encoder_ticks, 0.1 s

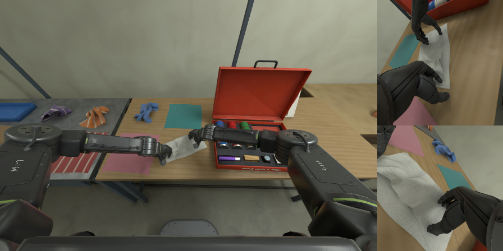R joints 65 26 -100 82 41 -36 46, 553 -31 13, 1 1 -100, 82 58 1, 54, tips 13 4 104, 18 71 106, 3 71 105, -11 71 102, -23 73 92. L joints 76 42 -117 109 41 -44 57, 436 120 17, -16 12 -98, -81 55 20, 16, tips 13 -20 105, 12 -59 105, 5 -37 62, -8 -34 56, -18 -33 50. Torso joints 775. Base. Head 0 49. Camera 131 0 642, 66 0 -75, 0 -100 0
2793,2347,910,2986,2515,1638,2567,54,13,4,104,18,71,106,3,71,105,-11,71,102,-23,73,92,2916,2528,720,3288,2519,1549,2692,16,13,-20,105,12,-59,105,5,-37,62,-8,-34,56,-18,-33,50,775,0,0,2048,2049,2603

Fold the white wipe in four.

2790,2348,910,2983,2511,1642,2568,54,13,5,105,18,71,106,3,72,106,-11,71,102,-23,73,92,2915,2536,716,3291,2520,1550,2688,15,13,-20,105,12,-59,105,5,-37,62,-8,-34,56,-18,-33,49,774,0,0,2048,2050,2602
